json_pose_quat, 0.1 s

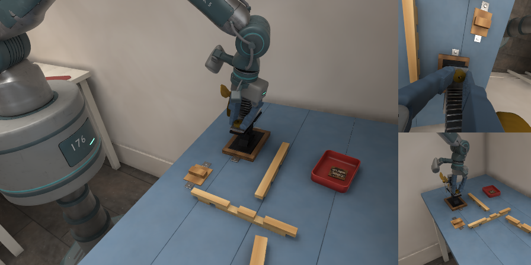R 625 118 923, -22 10 -97, -89 40 24, 22. Base. Camera 733 -509 1340, -28 77 -58, 96 25 -12
{"arm": {"position": [0.625, 0.118, 0.923], "rotation": [0.063, 0.539, -0.833, -0.102], "gripper": 0.022}, "base": [0.000, 0.000, 0.000]}

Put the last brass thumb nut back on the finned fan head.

{"arm": {"position": [0.628, 0.120, 0.921], "rotation": [0.036, 0.303, -0.945, -0.118], "gripper": 0.009}}
